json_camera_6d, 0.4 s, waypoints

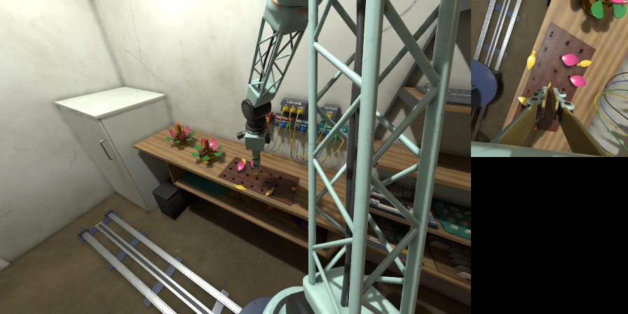R 113 36 840, 11 66 74, 23 -75 63, 13. Base. Head -20 37. Camera 682, 0 -80 -60
{"arm": {"position": [0.113, 0.036, 0.840], "rotation": [-0.968, -0.101, 0.228, 0.225, -0.746, 0.627], "gripper": 0.013}, "base": [0.000, 0.000, 0.000], "head": [-0.344, 0.640]}

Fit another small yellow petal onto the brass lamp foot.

{"arm": {"position": [0.115, 0.061, 0.864], "rotation": [-0.875, -0.291, 0.387, 0.475, -0.670, 0.570], "gripper": 0.013}, "base": [0.000, 0.000, 0.000], "head": [-0.344, 0.641]}
